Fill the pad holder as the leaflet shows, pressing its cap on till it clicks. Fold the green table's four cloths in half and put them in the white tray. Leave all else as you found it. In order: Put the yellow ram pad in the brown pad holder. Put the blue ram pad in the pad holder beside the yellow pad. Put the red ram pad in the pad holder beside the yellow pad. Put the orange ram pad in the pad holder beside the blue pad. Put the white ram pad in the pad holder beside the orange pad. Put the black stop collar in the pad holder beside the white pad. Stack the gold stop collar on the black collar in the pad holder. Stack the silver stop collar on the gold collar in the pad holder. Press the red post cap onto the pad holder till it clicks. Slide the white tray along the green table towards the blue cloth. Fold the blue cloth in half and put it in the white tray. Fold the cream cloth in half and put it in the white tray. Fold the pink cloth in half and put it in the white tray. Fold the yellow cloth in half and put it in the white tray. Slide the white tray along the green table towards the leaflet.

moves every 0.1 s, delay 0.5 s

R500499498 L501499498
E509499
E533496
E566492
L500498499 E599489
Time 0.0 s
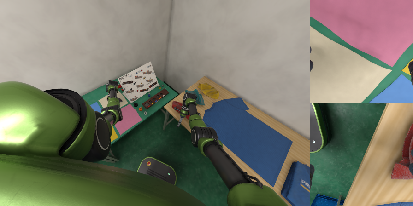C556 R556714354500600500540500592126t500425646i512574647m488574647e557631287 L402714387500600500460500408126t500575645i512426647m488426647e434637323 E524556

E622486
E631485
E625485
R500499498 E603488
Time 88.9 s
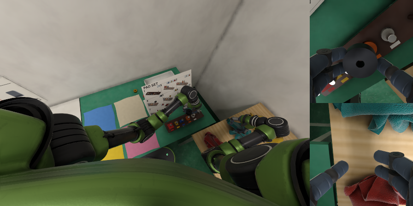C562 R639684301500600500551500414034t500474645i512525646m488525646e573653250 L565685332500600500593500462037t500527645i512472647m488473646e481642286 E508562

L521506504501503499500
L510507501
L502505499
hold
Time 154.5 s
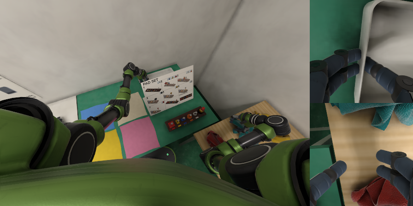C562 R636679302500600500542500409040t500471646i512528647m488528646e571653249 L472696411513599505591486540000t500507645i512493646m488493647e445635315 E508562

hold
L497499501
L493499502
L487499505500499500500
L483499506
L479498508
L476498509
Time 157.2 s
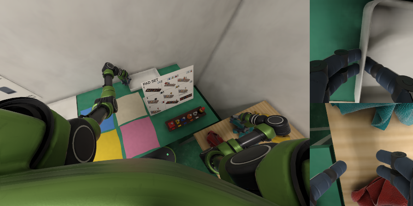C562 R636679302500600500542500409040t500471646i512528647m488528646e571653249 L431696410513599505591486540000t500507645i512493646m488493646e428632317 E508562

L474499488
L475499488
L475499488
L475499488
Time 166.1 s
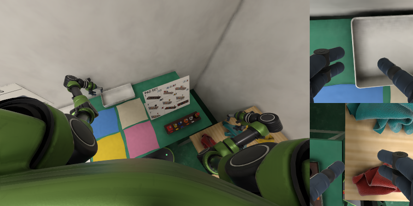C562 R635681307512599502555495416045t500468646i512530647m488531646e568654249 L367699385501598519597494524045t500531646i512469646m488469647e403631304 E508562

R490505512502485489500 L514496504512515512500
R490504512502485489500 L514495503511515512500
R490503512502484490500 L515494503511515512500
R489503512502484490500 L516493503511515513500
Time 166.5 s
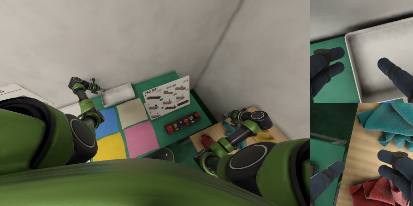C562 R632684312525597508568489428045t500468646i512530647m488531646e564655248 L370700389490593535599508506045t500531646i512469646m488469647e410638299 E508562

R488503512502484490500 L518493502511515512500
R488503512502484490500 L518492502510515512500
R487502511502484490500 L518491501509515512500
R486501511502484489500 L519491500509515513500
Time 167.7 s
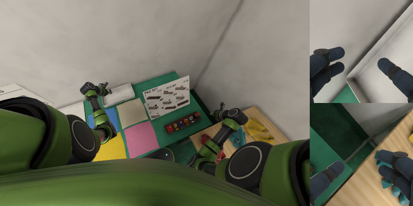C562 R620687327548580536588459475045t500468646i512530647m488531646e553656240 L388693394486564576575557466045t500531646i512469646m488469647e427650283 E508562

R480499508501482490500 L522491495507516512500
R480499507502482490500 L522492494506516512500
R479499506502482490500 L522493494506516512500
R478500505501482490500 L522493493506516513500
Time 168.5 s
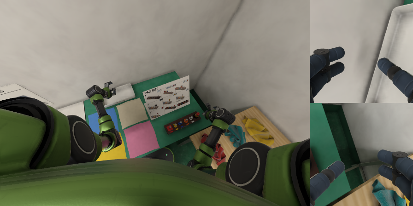C562 R606687335545566560577438510045t500468646i512530647m488531646e548655233 L403686392503546589537582456045t500531646i512469646m488469647e434654274 E508562

R475500502501481490500 L521496491505517512500
R476500501501481490500 L520496490505517512500
R475500499501481490500 L520497490504517513500
R475500498501481490500 L520498490504516513500
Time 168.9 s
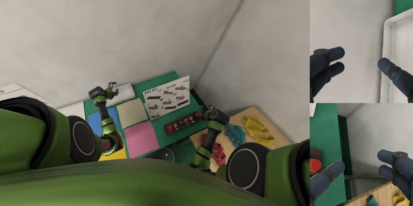C562 R599687337540561569567429524045t500468646i512530647m488531646e546655229 L410684390513542590517588456045t500531646i512469646m488469647e437655269 E508562

R474500498501481490500 L519499489504516512500
R474501497501481490500 L518500489503516512500
R474501496501481490500 L518500489503517512500
R475501495501481490500 L518501488503517513500
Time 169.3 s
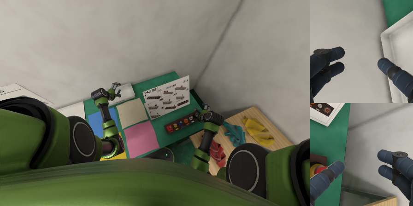C562 R589687339529555579547421538045t500468646i512530647m488531646e545654224 L419683387527539588492592462045t500531646i512469646m488469647e439655265 E508562

R474501494501480491500 L517502488503517513500
R475501493501480490500 L515502488503516513500
R474502491500480490500 L515503488502516512500
R475503490500481490500 L514503487502516512500
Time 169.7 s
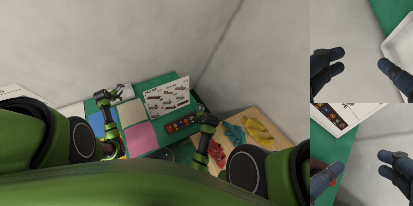C562 R579687339516551584527415546045t500468646i512530647m488531646e545653220 L427682383538540583470591470045t500531646i512469646m488469647e441656262 E508562

R475503490500481490500 L513504488502517513500
R476503488500480490500 L512505487502517513500
R476502487501480490500 L511505487502517513500
R477502487501480490500 L510505487502516513500
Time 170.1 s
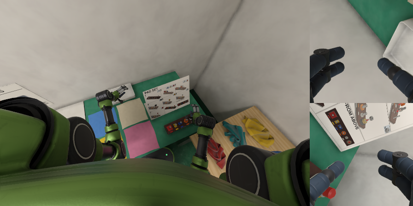C562 R569688337501549587504413549045t500468646i512530647m488531646e545652215 L433683379548544575451585481045t500531646i512469646m488469647e442656259 E508562

R477504485500480490500 L509505488501516513500
R478504485500480490500 L509506488501517513500
R479504483500480490500 L508506488501517513500
R480504483500480490500 L506507488501516513500
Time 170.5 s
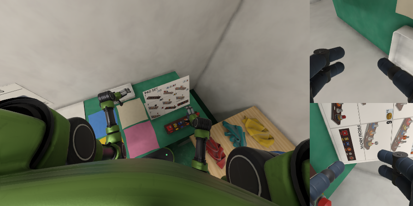C562 R560689334486550585481414548045t500468646i512530647m488531646e546651210 L438685375555551566435576495045t500531646i512469646m488469647e443656257 E508562

R481504482500480489500 L505506488501516513500
R482505481500480489500 L504507488500516513500
R483505480500480490500 L503506488500517513500
R484505480500480490500 L502507489500516514500
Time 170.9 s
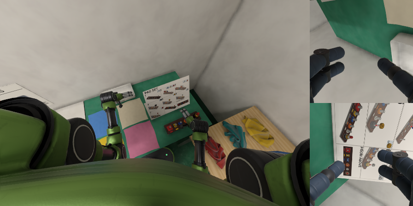C562 R551690329472553580459418539045t500468646i512530647m488531646e548649206 L441688370559560555424564511045t500531646i512469646m488469647e444656255 E508562

R485505480500480490500 L501506490500516514500
R486505479500479489500 L500507490500516514500
R487505478500479489500 L499506490500516513500
R489506478500479489500 L498506490500516514500
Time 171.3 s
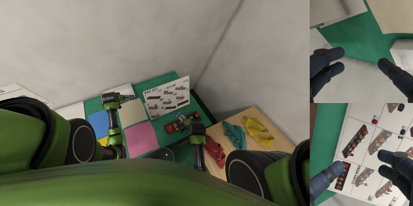C562 R544692323460557571440425527045t500468646i512530647m488531646e551647201 L444690366558569543419551528045t500531646i512469646m488469647e444656254 E508562

R490506478500480489500 L497505491499516514500
R492506478500480489500 L496505492499516514500
R493505477500480489500 L496505493499516514500
R495505478500480489500 L495505493499516514500
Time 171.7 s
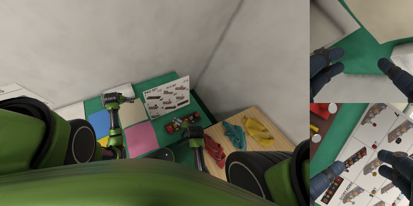C562 R538694316451563560426434510045t500468646i512530647m488531646e553645198 L444693362553579531419537545045t500531646i512469646m488469647e444656253 E508562

R495505478500479489500 L494504494499516514500
R497505478500479489500 L493503494499516514500
R498504478500480489500 L492502495499516514500
R500504478501480489500 L492502496499516514500
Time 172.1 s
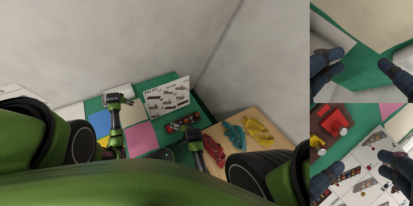C562 R534697307447571546417445489045t500468646i512530647m488531646e557643194 L442696359544587521424524561045t500531646i512469646m488469647e444656252 E508562

R501504480501481489500 L492501497499514514500
R502504482500483490500 L493501497499512512500
R502502487500487492500 L494500498499510509500
R501501491500491495500 L496500499499507507500
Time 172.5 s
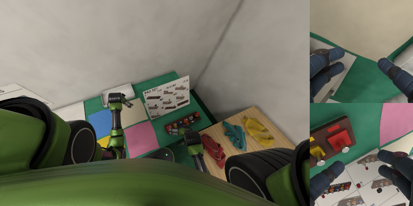C562 R532699300447577534416455470045t500468646i512530647m488531646e561641191 L440697357533594513433513573045t500531646i512469646m488469647e444656252 E508562

L497499499500504504500
R500500498500498499500
hold
L500500500
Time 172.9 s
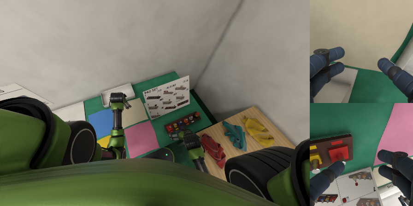C562 R533701292452585521421468448045t500468646i512530647m488531646e565638188 L437698355516599506448503586045t500531646i512469646m488469647e444656252 E508562

hold
hold
hold
hold
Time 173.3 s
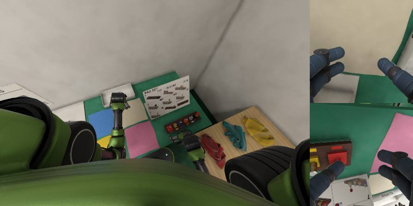C562 R533701289454587517424472441045t500468646i512530647m488531646e567638187 L436698355510599505454501589045t500531646i512469646m488469647e444656252 E508562

R501501500 L500500500
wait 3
B500500501
B501503507
B502508520
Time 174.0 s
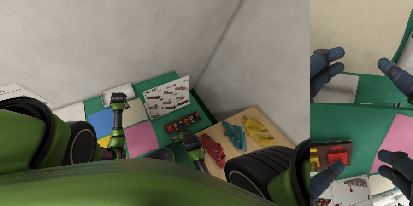C562 R533701290454587517424472441045t500468646i512530647m488531646e567638187 L436698355510599505454501589045t500531646i512469646m488469647e444656252 E508562

B503514535
B504519547
B505523557
L497501500 B505526566
B506529571
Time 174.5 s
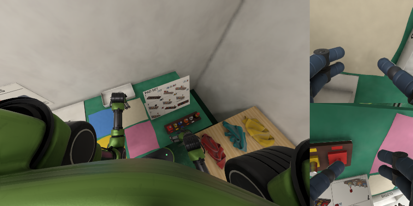C562 R533701290454587517424472441045t500468646i512530647m488531646e566638187 L436698355510599505454501589045t500531646i512469646m488469647e443656252 E508562

B506529573
B505528572
B505527568
B505525560
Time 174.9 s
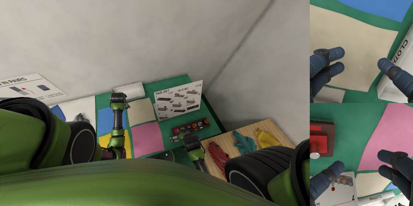C562 R533701290454587517424472441045t500468646i512530647m488531646e565638190 L435698355510599505454500589045t500531646i512469646m488469647e441656251 E508562

B504520551
B503515539
B503510525
B502504511
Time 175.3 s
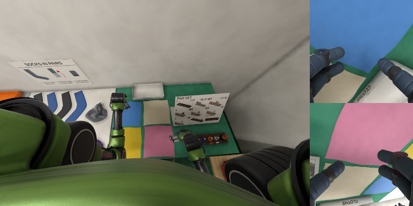C562 R533701289454587516424472441045t500468646i512530647m488531646e566638186 L436699355510599504454501589045t500531646i512469646m488469647e444656251 E508562

hold
hold
hold
hold
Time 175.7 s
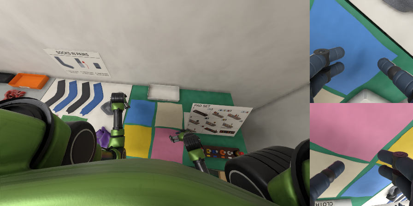C562 R534701289455588516424472441045t500468646i512530647m488531646e567638186 L436699355511599505454501589045t500531646i512469646m488469647e445656251 E508562

hold
E499500
E489495
E473487
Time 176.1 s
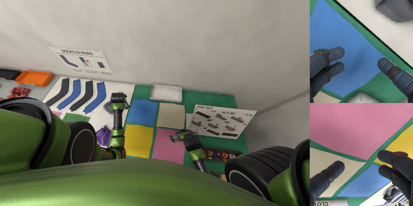C562 R533701290454587517424472441045t500468646i512530647m488531646e566638187 L435699355510599505454501589045t500531646i512469646m488469647e443656252 E508562

E465482
E472486
hold
hold
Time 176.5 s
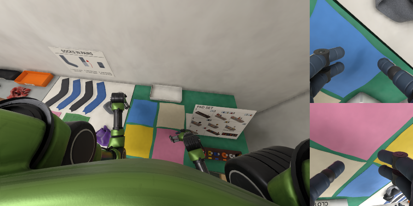C562 R533701290454587517424472441045t500468646i512530647m488531646e567638187 L435699355510599505454501589045t500531646i512469646m488469647e444656252 E508562

hold
hold
hold
hold
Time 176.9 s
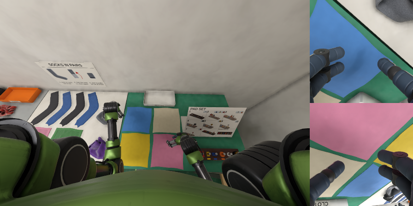C559 R527702293453587511432472433045t500468646i512530647m488531646e571639194 L422699346510599506444501583045t500531646i512469646m488469647e442657245 E501559

R497500502500499499500 L501501500500501500500
R493500506500497498500 L502502500
R487501512501495497500 L503504500500503501500
R483502516501492495500 L505506500499504502500
R479503521501490494500 L506507501499505502500
R476503524501489493500 L507508501499506502500
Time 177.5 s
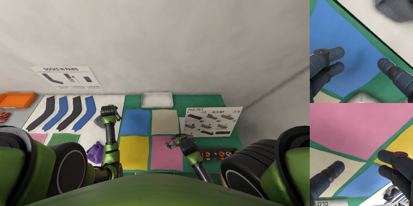C558 R525702293453587510433472431045t500468646i512530647m488531646e572639196 L420700344510599506442501582045t500531646i512469646m488469647e442657243 E500558

R474503525502489493500 L507508501499506502500
R473503525502489492500 L507509501499506502500
R473503525502488492500 L507509501499506502500
R473502525502488493500 L507509501499506502500
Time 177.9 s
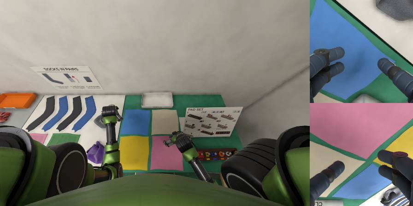C558 R521703298456590508437475426045t500468646i512530647m488531646e574642203 L421701345508600505445500584045t500531646i512469646m488469647e442657243 E500558

R474502525501488493500 L507509500499506503500
R474502525501489493500 L507510500499506503500
R474503525502489492500 L506510500500506502500
R473503525502488493500 L506510500500506502500
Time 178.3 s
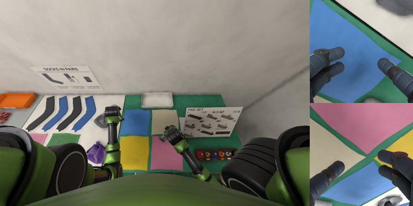C558 R512704307464593504446482418045t500468646i512530647m488531646e572650217 L423705345506600503452500588045t500531646i512469646m488469647e442657243 E500558

R473502525502488493500 L505510500499506502500
R474502524502488493500 L505510500499506502500
R474502524502489492500 L504510500
R474503525502489493500 L504511500500502501500
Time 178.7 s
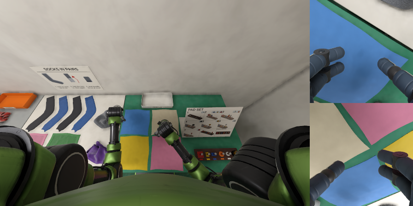C558 R503705316472596500457488410045t500468646i512530647m488531646e564654230 L426708346503600501458500591045t500531646i512469646m488469647e442657243 E500558

R473503525502489493500 L504512500
R474503524502488493500 L504512500
R474503524502488493500 L503512499
R475505524502489493500 L502512499
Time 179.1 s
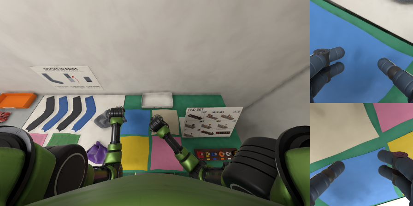C558 R493707325482598499471493405045t500468646i512530647m488531646e556657242 L428712346500600500465500594045t500531646i512469646m488469647e442657243 E500558

R476510522501490494500 L502513499
R479517519501491494500 L501512499
R485525514 L501512499
R491530508 L501512499
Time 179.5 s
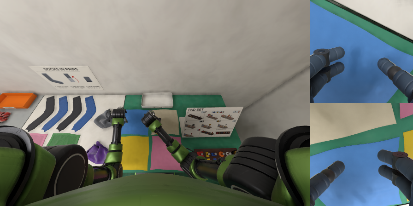C558 R484708334491600499484497401045t500468646i512530647m488531646e546656253 L429717346500600500466500594045t500531646i512469646m488469647e442657243 E500558

R497531503 L501511499
R499528500 L501510499
R501522499 L501507499
R501515499 L500505499
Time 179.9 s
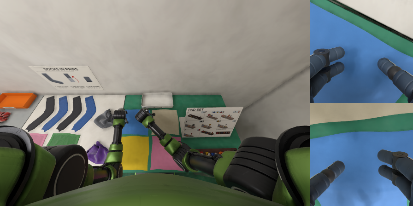C558 R475713342500600499497499400045t500468646i512530647m488531646e536654263 L429721346500600500466500594045t500531646i512469646m488469647e442657243 E500558

R501508499
hold
hold
hold
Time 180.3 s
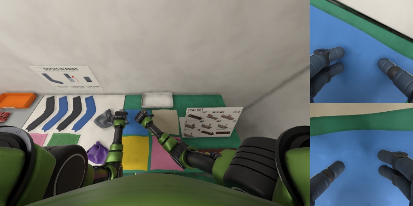C558 R474723344501600499497499400045t500468646i512530647m488531646e533653266 L430725346500600500466500594045t500531646i512469646m488469647e442657244 E500558

hold
hold
R501499499 L501499499
L502499499
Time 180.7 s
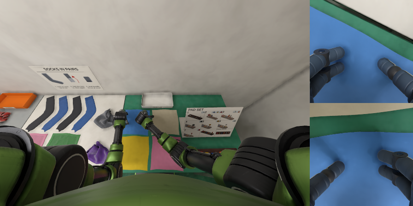C558 R474727344500600500497500400045t500468646i512530647m488531646e533653266 L429727346500600500466500594045t500531646i512469646m488469647e442657244 E500558

hold
R501499499
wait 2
R501500499 L500500499
R501501499 L500501499
R501503499 L500502499
R501503499 L501503500
R500503499 L501503500
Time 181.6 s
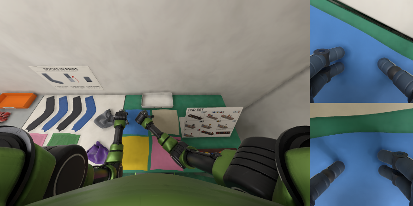C558 R474727344500600500497500400045t500468646i512530647m488531646e533653266 L430727346500600500466500594045t500531646i512469646m488469647e442657244 E500558

R500503500 L501503499
R500503500t500503499i500498499m500499500 L501503499t500498499i500501500m500501500
R501503499t500508498i500494499m500495499 L501503499t500492498i500505499m500506499
R501503499t500513497i500489498m500491498 L500503499t500497499i500501500m500502500
Rt500516495i500486497m500487497 L500503499t500492498i500506499m500507499
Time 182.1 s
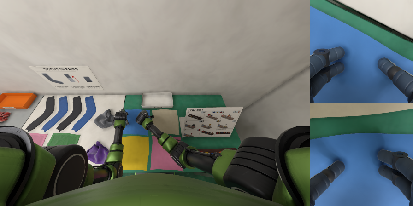C558 R474728344500600500497500400045t500468646i512530647m488531646e533653266 L429728346500600500466500594045t500531646i512469646m488469647e442657244 E500558

Rt500510497m500490498 Lt500503501i500500501m500502501
Rt500490503i500502501m500505502 Li500500501
R500500500500500500500i500507502 L500500500500500500500
Ri500508502m500508502
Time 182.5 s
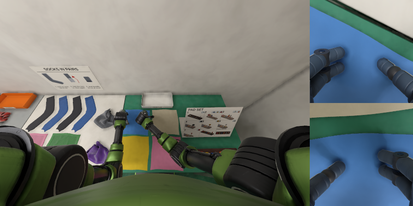C558 R474729344500600500497500400042t500471645i512530646m488530646e532653267 L430729346500600500466500594041t500529645i512471646m488470646e441657245 E500558

Rt500493501i500507502m500507501
Rt500493501i500506502m500506501 Lm500503500
Ri500506502m500506502
Rt500493502 Li500501500
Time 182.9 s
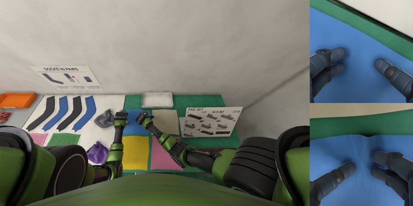C558 R474729344500600499497499400022t500482642i512523645m488520645e532653267 L429729346500600500466500594039t500527645i512472646m488471646e441657246 E500558

Rt500498501i500506502m500504501 Lm500504500
hold
Rt500499500i500506501 Li500501500
Rt500503500i500499500m500498500 Lt500497500i500503500
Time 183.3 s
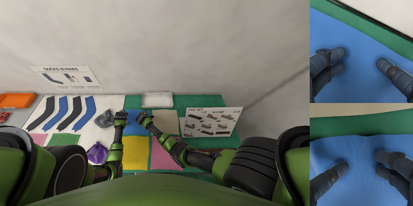C558 R474729344500600499497499400035t500474645i512526646m488527646e532653267 L430728346500600499466501594041t500529645i512471647m488471647e442657245 E500558

Rt500507498i500495499m500494499 Lt500492498i500506498m500507498
R501503498t500511497i500492498m500491498 L500502500t500487496i500510497m500511497
Ri500492498m500491498 Lt500502501i500499501m500502500
R501502500t500511496i500489497m500488497 Lt500502501i500499501m500501500
Rt500510497i500490498m500486497 L500502500t500496500i500504500m500506500
Rt500515494i500487496m500483495 Lt500484494i500512496m500514496
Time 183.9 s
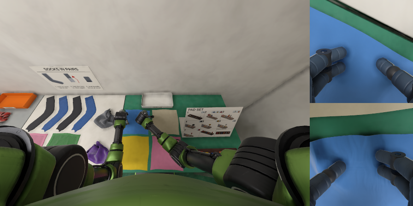C558 R474728344500600499497499400040t500470646i512527647m488529647e532653267 L430728346500600499466501594040t500528645i512472647m488471647e441657245 E500558

R501501500t500510497i500490498m500488498 Lt500476489i500519493m500521493
R500501499t500490506i500507504m500506504 L500501499t500479490i500518494m500523493
R500502499t500485508i500511505 Lt500488495i500512497m500514496
Rt500492504i500506503m500506503 L501499498t500517510i500489506m500489506
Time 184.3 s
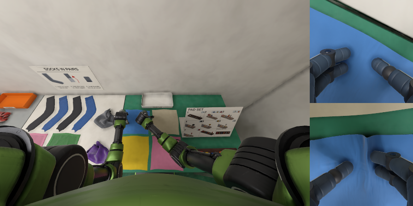C558 R474729344500600499497499400022t500482642i512519645m488523645e532653267 L430729347500600500466500594030t500523644i512477646m488475646e441657246 E500558

R501504498t500501500i500499500m500499500 L501501499t500512508i500493504m500493504
R501504498t500510496i500492498m500493498 L501502500t500512507i500494504m500494504
Rt500518492i500486495m500486495 L501504499t500500501i500500501m500500501
R501503499t500518491i500485494m500485494 L501504499t500492497i500506499m500506499
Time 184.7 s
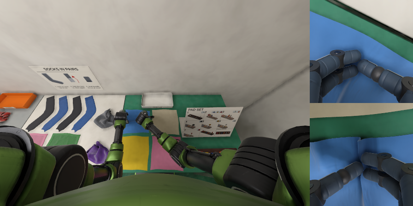C558 R474729344500600499497499400001t500492640i512509643m488509643e532653267 L430729346500600499466501594000t500501635i512493640m488492641e442657245 E500558

Rt500511495i500488496m500488496 L500503499t500485493i500511496m500511496
R501501501t500513493i500487495m500487495 Lt500480489i500516493m500516493
R501502501 L500502501t500485492i500514494m500514494
Rt500515492i500485494m500486494 L500501501t500487493i500514494m500513494
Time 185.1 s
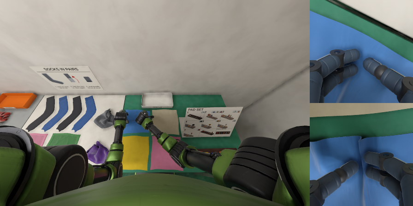C558 R474729345500600500497500400005t500489642i512511644m488512644e532653267 L429729346500600500466500594005t500511643i512489644m488489644e441657246 E500558

Rt500516491i500485493 Lt500488493i500513494m500513494
R500500500i500484493 L500500500t500510507i500492504m500495504
Rm500485493 Lt500508507m500497504
Lt500506506
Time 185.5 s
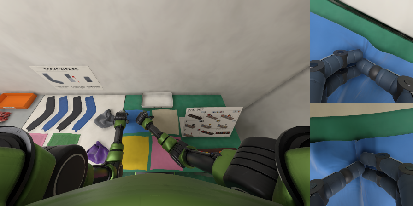C558 R474729344500600499497499400000t500496640i512507643m488507643e532653268 L430730346500600500466500594000t500502640i512494643m488494643e441657246 E500558

R501500500t500516491 Lt500501503m500500503
Lt500499502m500502502
Rt500517490 L501503498t500501501i500500501m500500501
Rt500513494i500488495m500489496 Lt500511501i500500501m500493500
R501501500t500509496i500491497m500492497 Lt500512501m500492501
